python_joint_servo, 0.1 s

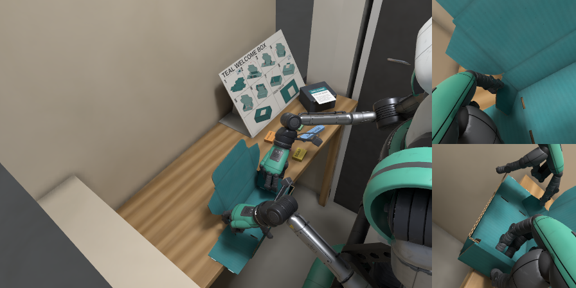R joints 23 24 -39 100 62 -72 -49, 386 -4 49, -1 7 -100, 5 100 7, 23, tips 17 29 123, 24 67 125, 5 66 124, -10 41 61, -22 40 55. L joints -15 12 -9 128 -5 -71 22, 394 193 62, 6 0 -100, -99 -11 -6, 96, tips 14 31 114, 23 -108 124, 6 -108 125, -10 -40 66, -21 -39 60. Torso joints 331. Base. Camera 108 590 910, 47 -54 -70, -82 -55 -13
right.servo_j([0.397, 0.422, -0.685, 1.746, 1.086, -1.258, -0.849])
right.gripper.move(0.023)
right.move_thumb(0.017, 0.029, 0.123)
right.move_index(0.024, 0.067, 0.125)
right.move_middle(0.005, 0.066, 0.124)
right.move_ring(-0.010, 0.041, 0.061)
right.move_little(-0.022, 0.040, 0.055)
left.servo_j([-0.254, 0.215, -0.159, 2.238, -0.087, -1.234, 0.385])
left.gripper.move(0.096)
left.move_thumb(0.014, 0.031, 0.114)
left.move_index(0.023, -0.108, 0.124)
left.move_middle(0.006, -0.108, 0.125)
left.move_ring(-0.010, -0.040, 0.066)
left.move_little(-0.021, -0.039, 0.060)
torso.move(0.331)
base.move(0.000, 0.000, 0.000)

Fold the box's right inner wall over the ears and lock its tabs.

right.servo_j([0.401, 0.420, -0.685, 1.746, 1.084, -1.260, -0.846])
right.gripper.move(0.008)
right.move_thumb(0.015, 0.039, 0.120)
right.move_index(0.024, 0.065, 0.124)
right.move_middle(0.005, 0.059, 0.121)
right.move_little(-0.021, 0.040, 0.055)
left.servo_j([-0.285, 0.232, -0.196, 2.231, -0.156, -1.185, 0.472])
left.move_thumb(0.014, 0.030, 0.114)
left.move_index(0.023, -0.101, 0.126)
left.move_middle(0.007, -0.107, 0.126)
